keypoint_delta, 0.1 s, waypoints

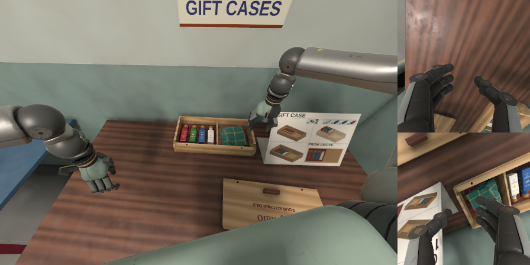R 289 506 460, -2 100 1, -92 -3 40, 46, tips 0 -33 145, 23 31 147, 0 31 146, -23 31 147. L -332 529 213, 1 100 0, -21 0 98, 39, tips 0 30 145, 23 -28 147, 0 -27 147, -23 -28 146. Base. Head -12 50. Camera 1540, 0 77 64, 100 0 0

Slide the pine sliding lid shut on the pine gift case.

R504516490489499476512500525t500500500i500500500m500500500r500500500 L499500500500500503503499495t500500500i500500500m500500500r500500500 B500500500 E503497
